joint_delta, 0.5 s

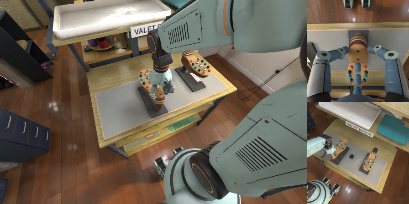R joints -3 -6 122 -1 55 -55, 333 14 226, 0 -1 -100, 52 85 -1, 52, tips 0 -33 146, 30 17 146, -30 17 146. Torso joints 266. Base. Camera 36 181 661, 49 -22 -84, -41 -91 0

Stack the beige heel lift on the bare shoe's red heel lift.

R499512513498475503485t500506499i493496498m508496498
